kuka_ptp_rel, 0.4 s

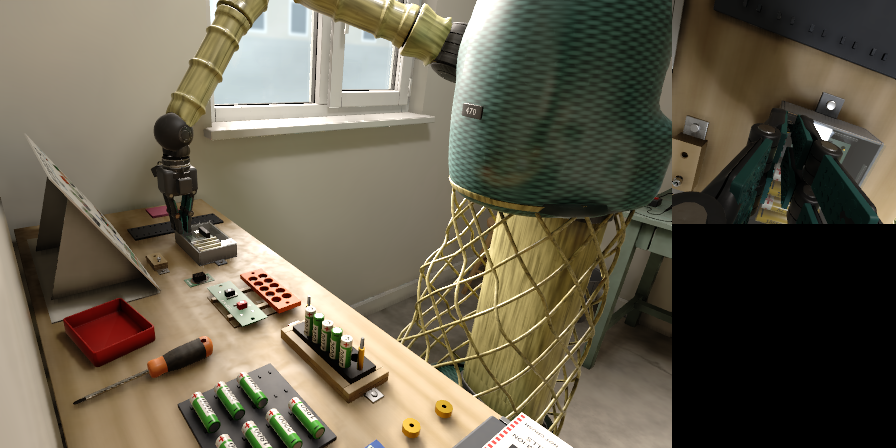R joints 114 28 20 91 -56 -37 -75, 789 -324 57, 1 0 -100, -96 -28 0, 8. Torso joints 749. Base. Camera 872 729 484, -41 -83 -38, -91 42 6

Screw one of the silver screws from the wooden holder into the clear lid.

PTP_REL {A1 1.24, A2 -6.93, A3 -7.96, A4 -2.25, A5 15.97, A6 4.14, A7 40.44}
GRIP(0.0)
